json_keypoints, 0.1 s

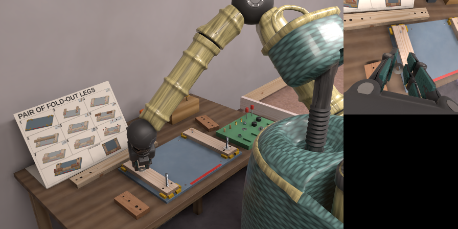R 565 217 138, 56 -19 -81, -32 -95 1, 24. Camera -418 644 862, 77 -44 -46, -52 -85 -5
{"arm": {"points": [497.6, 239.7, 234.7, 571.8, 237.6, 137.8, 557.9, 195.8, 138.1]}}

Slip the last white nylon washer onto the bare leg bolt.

{"arm": {"points": [477.8, 204.3, 227.1, 551.2, 199.9, 130.3, 539.2, 163.5, 130.4]}}
